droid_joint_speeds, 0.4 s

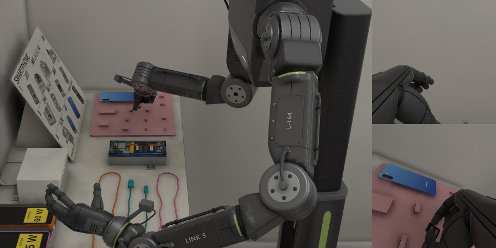R joints -7 -1 27 99 -37 -76 95, 335 -469 49, 23 -14 -96, -39 -92 4, 4, tips 14 26 91, 16 48 92, 5 38 55, -8 34 49, -18 34 45. L joints 6 48 -31 78 19 47 114, 510 271 249, 30 -94 17, -91 -34 -23, 81, tips 13 10 103, 18 -89 104, 3 -89 105, -11 -90 102, -24 -88 86. Torso joints 879. Base. Camera 450 1328 971, -13 -87 -48, -99 14 3

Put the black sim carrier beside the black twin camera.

[-0.28, 0.07, -0.28, 0.28, 0.22, 0.15, -0.26, 1.00, 0.000, 0.000, 0.000, 0.000, 0.000, 0.000, 0.000, 0.000, 0.000, 0.000, 0.000, 0.000, 0.000, 0.000, 0.000, 0.00, 0.00, 0.00, 0.00, 0.00, 0.00, 0.00, 0.00, 0.000, 0.000, 0.000, 0.000, 0.000, 0.000, 0.000, 0.000, 0.000, 0.000, 0.000, 0.000, 0.000, 0.000, 0.000, -0.001, 0.000, 0.000, 0.000]
